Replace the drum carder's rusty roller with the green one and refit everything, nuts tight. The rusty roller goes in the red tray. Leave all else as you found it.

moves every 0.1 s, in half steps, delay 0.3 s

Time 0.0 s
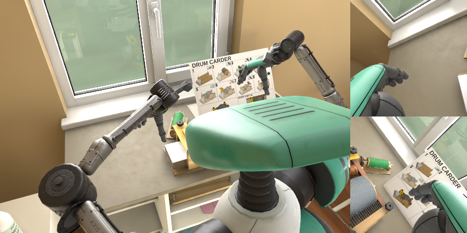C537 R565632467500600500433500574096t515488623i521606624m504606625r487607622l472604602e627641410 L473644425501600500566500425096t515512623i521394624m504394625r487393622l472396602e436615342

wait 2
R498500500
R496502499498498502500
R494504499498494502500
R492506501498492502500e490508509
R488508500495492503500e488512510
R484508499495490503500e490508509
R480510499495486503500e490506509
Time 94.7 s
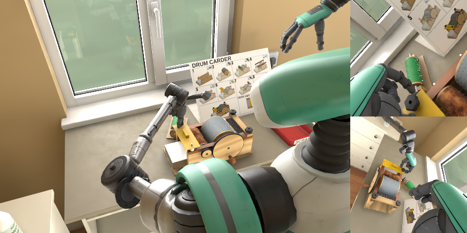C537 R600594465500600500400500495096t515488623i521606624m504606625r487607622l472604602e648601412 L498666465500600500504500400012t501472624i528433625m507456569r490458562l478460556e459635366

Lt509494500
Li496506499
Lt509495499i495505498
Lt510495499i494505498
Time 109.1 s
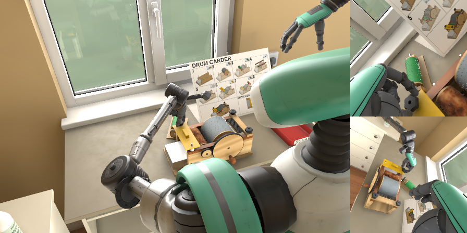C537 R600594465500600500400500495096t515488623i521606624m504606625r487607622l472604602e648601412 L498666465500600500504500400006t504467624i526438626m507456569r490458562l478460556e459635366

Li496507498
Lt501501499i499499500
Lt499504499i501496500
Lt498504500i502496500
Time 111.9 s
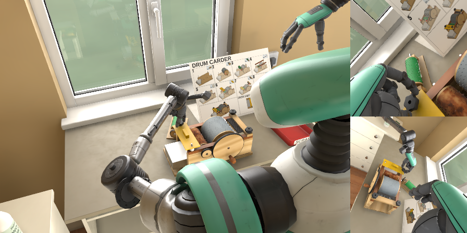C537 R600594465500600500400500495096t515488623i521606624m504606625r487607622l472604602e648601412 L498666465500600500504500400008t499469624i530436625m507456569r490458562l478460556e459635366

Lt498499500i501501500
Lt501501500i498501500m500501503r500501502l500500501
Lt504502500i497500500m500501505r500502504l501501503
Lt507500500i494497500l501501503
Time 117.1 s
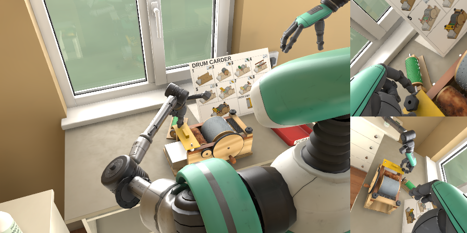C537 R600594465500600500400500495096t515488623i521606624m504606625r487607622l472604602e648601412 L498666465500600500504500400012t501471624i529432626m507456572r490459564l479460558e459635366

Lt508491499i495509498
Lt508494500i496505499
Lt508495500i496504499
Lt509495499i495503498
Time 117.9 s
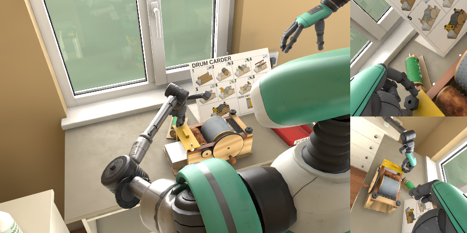C537 R600594465500600500400500495096t515488623i521606624m504606625r487607622l472604602e648601412 L498666465500600500504500400007t504468624i524436625m507456572r490459564l479460558e459635366

Lt510492498i495507499
hold
Lt504501500i498498500
Lt502504500i499495500
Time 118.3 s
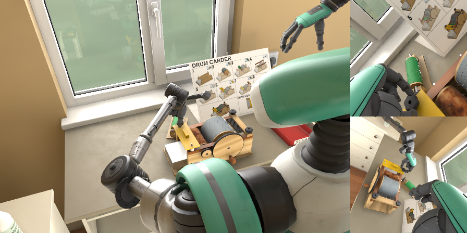C537 R600594465500600500400500495096t515488623i521606624m504606625r487607622l472604602e648601412 L498666465500600500504500400011t513470624i516433626m507456572r490459564l479460558e459635366

Lt501504499
Lt494503500i505498500
Lt487499500i512502500
Lt483494500i516506499
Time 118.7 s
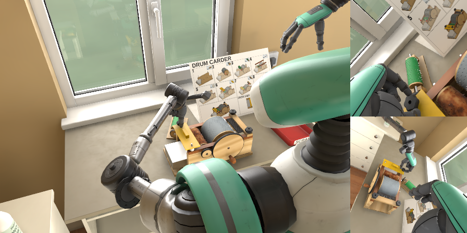C537 R600594465500600500400500495096t515488623i521606624m504606625r487607622l472604602e648601412 L498666465500600500504500400016t516473624i514429626m507456572r490459564l479460558e459635366

Lt487491499i512508499
Lt495491499i505508499
Lt503491500i498508499
Lt507491500i495509499
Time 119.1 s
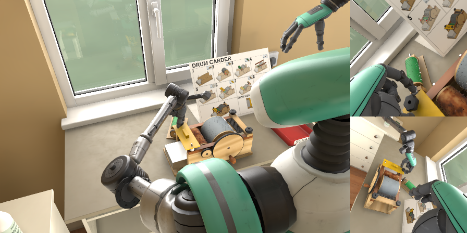C537 R600594465500600500400500495096t515488623i521606624m504606625r487607622l472604602e648601412 L498666465500600500504500400010t499470624i531434625m507456572r490459564l479460558e459635366

Lt508494500i495506499
Lt508495500i496504499
Lt509495499i496503498
Lt510495499i495503498
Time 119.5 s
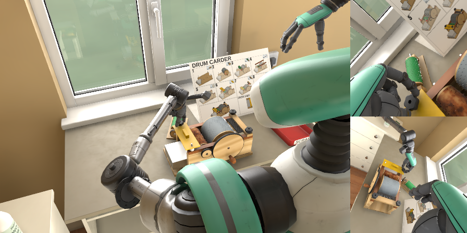C537 R600594465500600500400500495096t515488623i521606624m504606625r487607622l472604602e648601412 L498666465500600500504500400002t500465624i529440625m507456572r490459564l479460558e459635366

Lt511495498i494503498
Lt512494498i493504498
Lt511494498i493505499
Lt510493498i493506499
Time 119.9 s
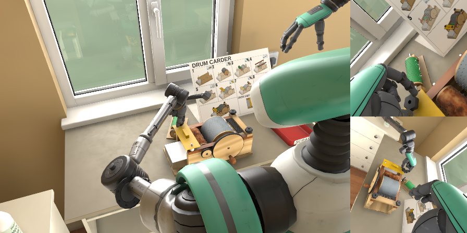C537 R600594465500600500400500495096t515488623i521606624m504606625r487607622l472604602e648601412 L498666465500600500504500400008t506468624i524436625m507456572r490459564l479460558e459635366

Lt509491497
Lt505500500i498499500
Lt502503500i499496500
Lt501505500i499495500
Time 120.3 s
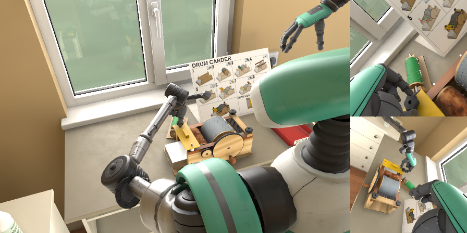C537 R600594465500600500400500495096t515488623i521606624m504606625r487607622l472604602e648601412 L498666465500600500504500400011t515470624i515433626m507456572r490459564l479460558e459635366

Lt497504499i503497499
Lt490500499i510500499
Lt484495500i515505500
Lt484492500i514507500
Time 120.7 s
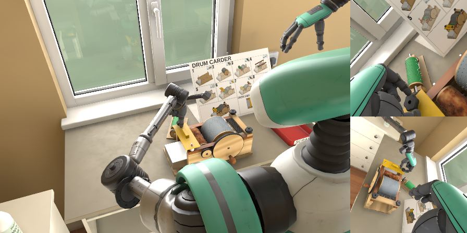C537 R600594465500600500400500495096t515488623i521606624m504606625r487607622l472604602e648601412 L498666465500600500504500400017t516475624i515428626m507456572r490459564l479460558e459635366

Lt492492500i508508500
Lt501491500i500508499
Lt506490499i495509498
Lt507491499i494509498
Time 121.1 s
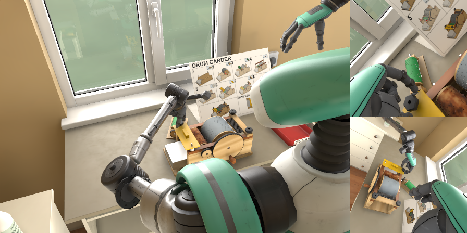C537 R600594465500600500400500495096t515488623i521606624m504606625r487607622l472604602e648601412 L498666465500600500504500400008t498468624i532435626m507456572r490459564l479460558e459635366

Lt508494500i496504499
Lt508495500i496504499
Lt509496499i495503498
Lt510496498i494503498
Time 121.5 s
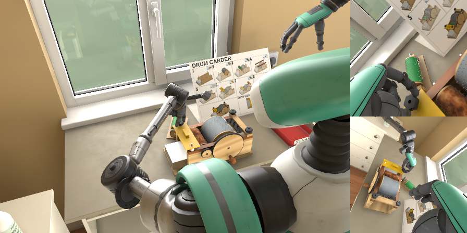C537 R600594465500600500400500495096t515488623i521606624m504606625r487607622l472604602e648601412 L498666465500600500504500400002t500465624i528440625m507456572r490459564l479460558e459635366

Lt512495498i493503498
Lt512494498i493504498
Lt511493498i494506498
Lt510492498i496507499
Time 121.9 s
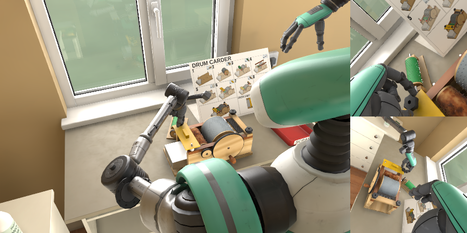C537 R600594465500600500400500495096t515488623i521606624m504606625r487607622l472604602e648601412 L498666465500600500504500400008t506469624i523436625m507456572r490459564l479460558e459635366

hold
Lt503502500i498498500
Lt502505500i499495500
Lt499504500i500496500
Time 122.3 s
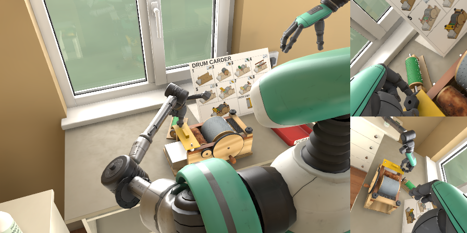C537 R600594465500600500400500495096t515488623i521606624m504606625r487607622l472604602e648601412 L498666465500600500504500400011t515470624i515433626m507456572r490459564l479460558e459635366

Lt492502500i506498500
Lt486497500i513503500
Lt484493500i516507500
Lt489491499i511508499
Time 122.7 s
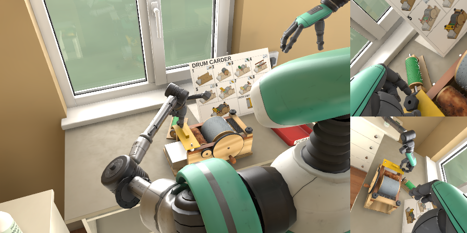C537 R600594465500600500400500495096t515488623i521606624m504606625r487607622l472604602e648601412 L498666465500600500504500400017t514475624i516428626m507456572r490459564l479460558e459635366

Lt497491499i503508499
Lt504491499i496508498
Lt507491499i494509498
Lt508494500i496505499
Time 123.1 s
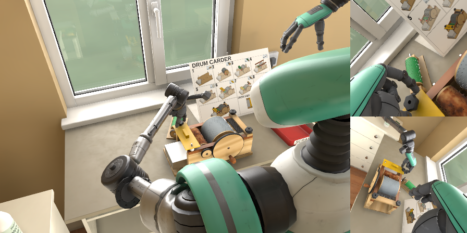C537 R600594465500600500400500495096t515488623i521606624m504606625r487607622l472604602e648601412 L498666465500600500504500400005t498466624i532437625m507456572r490459564l479460558e459635366

Lt508495500i497504499
Lt509495500i496503499
Lt510495499i495503499
Lt511495498i493503498
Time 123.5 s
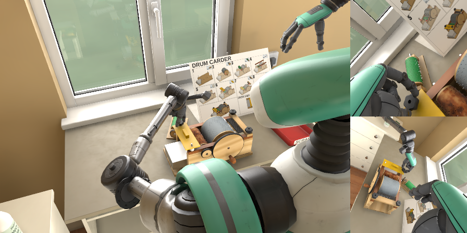C537 R600594465500600500400500495096t515488623i521606624m504606625r487607622l472604602e648601412 L498666465500600500504500400003t501466624i528439625m507456572r490459564l479460558e459635366

Lt512494498i493504498
Lt512493498i493505498
Lt510492497i494506498
Lt508491497
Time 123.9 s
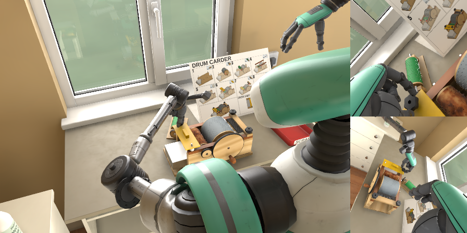C537 R600594465500600500400500495096t515488623i521606624m504606625r487607622l472604602e648601412 L498666465500600500504500400009t507469624i522435626m507456572r490459564l479460558e459635366

Lt504501499i498499500
Lt503504500i499496500
Lt501504500i499495500
Lt496503500i504497500
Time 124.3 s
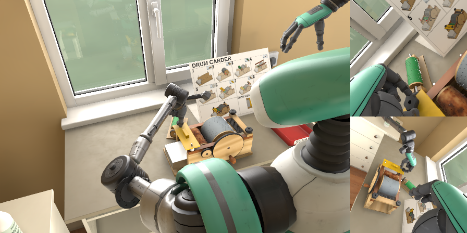C537 R600594465500600500400500495096t515488623i521606624m504606625r487607622l472604602e648601412 L498666465500600500504500400013t516471624i515432625m507456572r490459564l479460558e459635366

Lt488499500i511501500
Lt483495500i515506500
Lt485492500i513508500
Lt494491500i506508500
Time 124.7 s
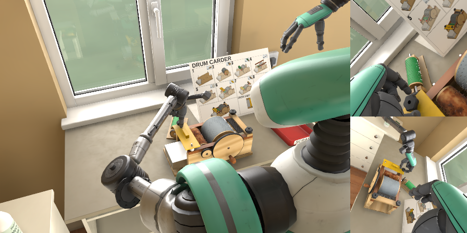C537 R600594465500600500400500495096t515488623i521606624m504606625r487607622l472604602e648601412 L498666465500600500504500400017t511474624i520429626m507456572r490459564l479460558e459635366

Lt502491500i499508499
Lt507490499i495509498
Lt508493500i495506499
Lt508495500i496504499
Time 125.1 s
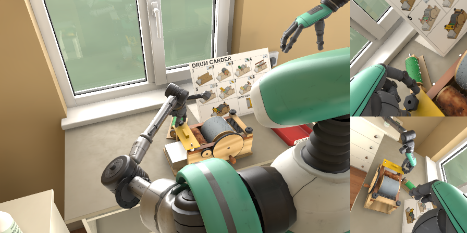C537 R600594465500600500400500495096t515488623i521606624m504606625r487607622l472604602e648601412 L498666465500600500504500400003t498466624i531438625m507456572r490459564l479460558e459635366

Lt509495499i496504498
Lt509495498i495503498
Lt510495498i494503498
Lt511494498i493503498
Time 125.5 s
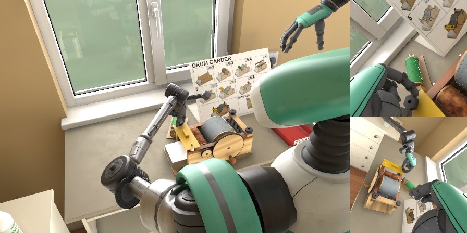C537 R600594465500600500400500495096t515488623i521606624m504606625r487607622l472604602e648601412 L498666465500600500504500400003t502466625i528439625m507456572r490459564l479460558e459635366

Lt511493498i493504498
Lt511492497i494506498
Lt509492498i496507499
Lt505500499i497499500
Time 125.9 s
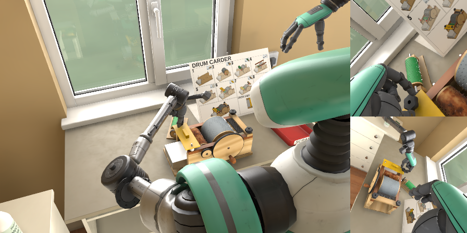C537 R600594465500600500400500495096t515488623i521606624m504606625r487607622l472604602e648601412 L498666465500600500504500400010t510470624i519434625m507456572r490459564l479460558e459635366

Lt503503500i498497500
Lt502504500i499495500
Lt498503500i501497500
Lt491501500i508499500
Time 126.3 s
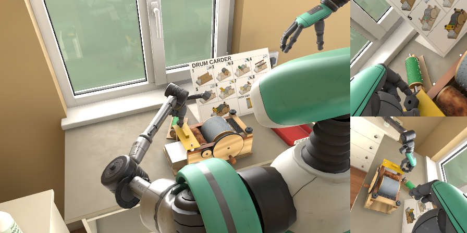C537 R600594465500600500400500495096t515488623i521606624m504606625r487607622l472604602e648601412 L498666465500600500504500400013t516472624i515431626m507456572r490459564l479460558e459635366

Lt484497500i514504500
Lt483493500i515507500
Lt490491500i509508500
Lt499491499i501508499
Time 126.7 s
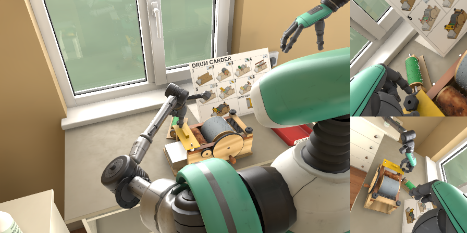C537 R600594465500600500400500495096t515488623i521606624m504606625r487607622l472604602e648601412 L498666465500600500504500400016t507474624i523429626m507456572r490459564l479460558e459635366

Lt506490499i496509498
Lt508491499i495509498
Lt508494500i496505499
Lt508495500i496504499
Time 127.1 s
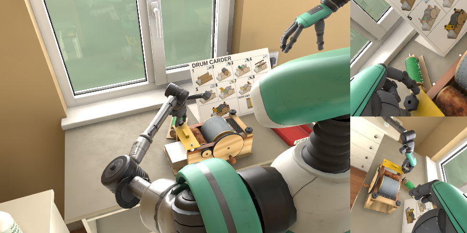C537 R600594465500600500400500495096t515488623i521606624m504606625r487607622l472604602e648601412 L498666465500600500504500400002t499465624i530440625m507456572r490459564l479460558e459635366

Lt509496499i495503498
Lt510496498i494503498
Lt511495498i493503498
Lt511494498i493504498
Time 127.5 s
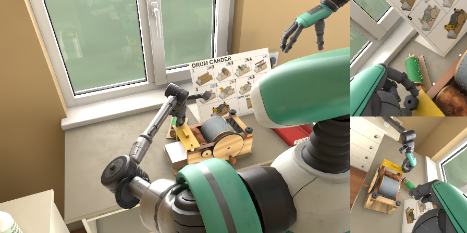C537 R600594465500600500400500495096t515488623i521606624m504606625r487607622l472604602e648601412 L498666465500600500504500400004t502466625i527439625m507456572r490459564l479460558e459635366

Lt511493498i494505498
Lt510491497i495507498
hold
Lt504501500i498498501
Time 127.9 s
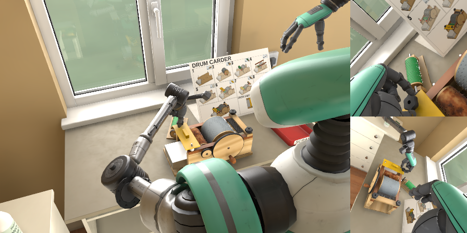C537 R600594465500600500400500495096t515488623i521606624m504606625r487607622l472604602e648601412 L498666465500600500504500400011t512470624i517433625m507456572r490459564l479460558e459635366

Lt502504500i499495500
Lt500504500
Lt494503500i505498500
Lt487499500i512502500
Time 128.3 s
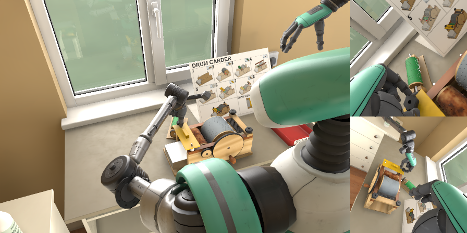C537 R600594465500600500400500495096t515488623i521606624m504606625r487607622l472604602e648601412 L498666465500600500504500400015t517473624i514430626m507456572r490459564l479460558e459635366

Lt483494500i516506500
Lt487491500i512508500
Lt495491499i504508499
Lt504490499i498509498
